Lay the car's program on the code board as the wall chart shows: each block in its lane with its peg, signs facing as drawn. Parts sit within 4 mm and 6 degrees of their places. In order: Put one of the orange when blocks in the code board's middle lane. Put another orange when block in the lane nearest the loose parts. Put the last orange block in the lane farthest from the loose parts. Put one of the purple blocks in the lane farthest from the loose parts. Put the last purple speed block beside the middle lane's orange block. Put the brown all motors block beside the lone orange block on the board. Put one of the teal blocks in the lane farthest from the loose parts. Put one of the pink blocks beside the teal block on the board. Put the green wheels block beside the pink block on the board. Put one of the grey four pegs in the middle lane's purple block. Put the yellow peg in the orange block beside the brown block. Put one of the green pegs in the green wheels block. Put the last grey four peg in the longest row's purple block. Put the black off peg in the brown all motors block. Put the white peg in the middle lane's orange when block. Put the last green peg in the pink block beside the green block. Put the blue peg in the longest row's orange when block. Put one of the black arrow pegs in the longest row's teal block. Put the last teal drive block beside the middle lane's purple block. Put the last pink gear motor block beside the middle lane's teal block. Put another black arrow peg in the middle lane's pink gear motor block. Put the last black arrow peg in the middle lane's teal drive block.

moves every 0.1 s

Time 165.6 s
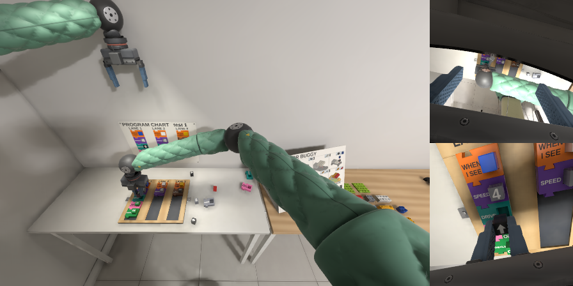C539 R401677353490599490600510500019e527584356 L416551399500600500600500501110e338515302

hold
R501505499
R501511499501500500500
R501510499
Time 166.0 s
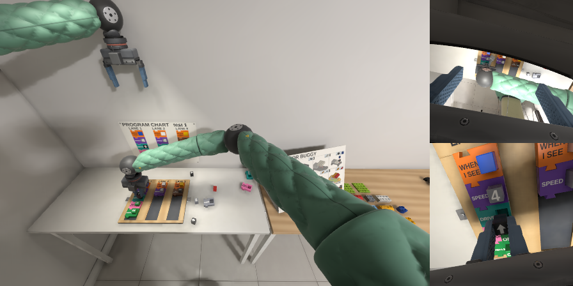C539 R401680353490599490600510500019e527585355 L416551399500600500600500501110e338515302

R502505500
R503503501501500499500
R504502501502500498500
R502502499504500496500
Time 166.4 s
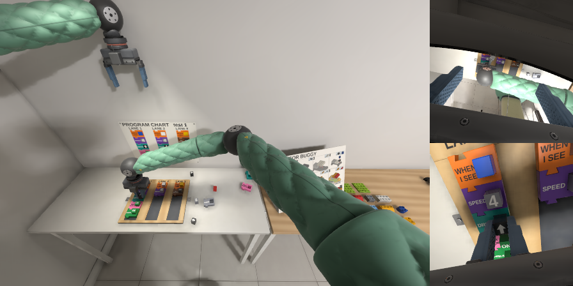C539 R401682354491599492600509500019e526586355 L416551399500600500600500501110e338515302

R500503498506500494500
R499504498506501494500
R500503498505500495500
R501501499503500498500
